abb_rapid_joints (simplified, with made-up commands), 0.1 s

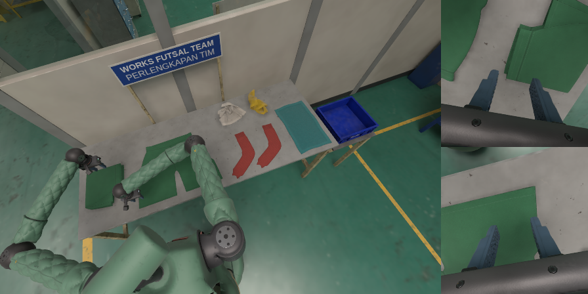R joints 79 3 -101 103 77 -82 103, 539 263 917, 0 0 -100, 1 100 0, 46. L joints 71 62 -68 105 80 -95 41, 766 407 1077, 5 0 -100, 1 100 0, 46. Torso joints 768. Base. Camera 45 -273 2160, 46 -8 -88, -33 -94 -9
T_ROB_R: MoveAbsJ [79.4,2.6,-100.7,103.4,76.5,-81.8,103.3], v10, fine, tool0;
T_ROB_R: g_MoveTo 45.6;
T_ROB_L: MoveAbsJ [70.7,61.5,-67.8,105.2,80.1,-94.7,40.7], v10, fine, tool0;
T_ROB_L: g_MoveTo 45.8;
Set_torso [767.8];
Set_base [0.0,0.0,0.0];

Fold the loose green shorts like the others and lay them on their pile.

T_ROB_R: MoveAbsJ [78.8,2.3,-101.0,102.9,75.9,-81.5,103.3], v60, fine, tool0;
T_ROB_L: MoveAbsJ [69.9,56.6,-68.8,101.4,77.5,-93.9,41.3], v300, fine, tool0;
Set_base [0.0,0.2,0.0];
